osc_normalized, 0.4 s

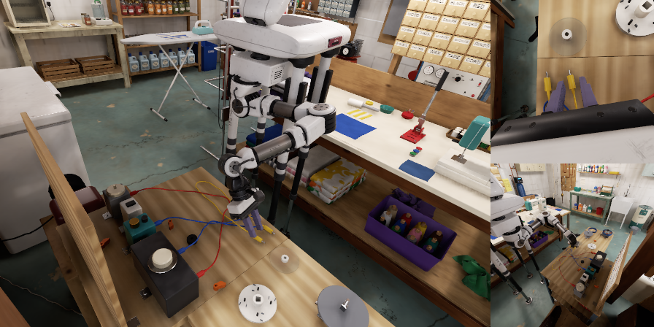R 618 352 45, -1 51 -86, 100 3 1, 28. Base. Camera 1139 639 710, -68 -46 -58, -61 79 9

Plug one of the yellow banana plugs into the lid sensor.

[-0.019, 0.010, -0.043, 0.000, 0.000, 0.000, 0.50, 0.000, 0.000, 0.000]
